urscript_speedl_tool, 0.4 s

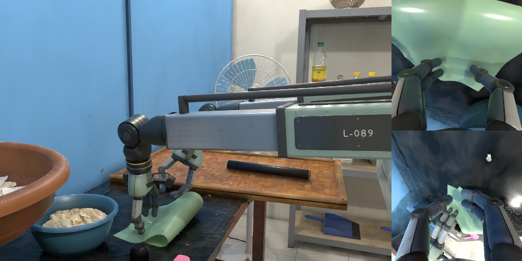R -77 361 1011, -49 82 -29, 87 50 -4, 15, tips 0 -17 145, 12 16 146, -12 16 146. L -125 390 875, 4 97 23, -20 24 -95, 50, tips 0 33 145, 12 -36 147, -12 -33 147. Camera 415, 0 18 98, 100 0 0

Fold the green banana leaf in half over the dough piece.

speedl(in_tool([0.000, 0.000, 0.000, 0.00, 0.00, 0.00]), a=5) # right
rq_move(224) # right
set_thumb([0.000, 0.000, 0.000]) # right
set_index([0.000, 0.000, 0.000]) # right
set_middle([0.000, 0.000, 0.000]) # right
speedl(in_tool([-0.020, 0.004, 0.000, -0.03, -0.18, -0.67]), a=5) # left
rq_move(154) # left
set_thumb([0.000, 0.000, 0.000]) # left
set_index([0.000, 0.000, 0.000]) # left
set_middle([0.000, 0.000, 0.000]) # left
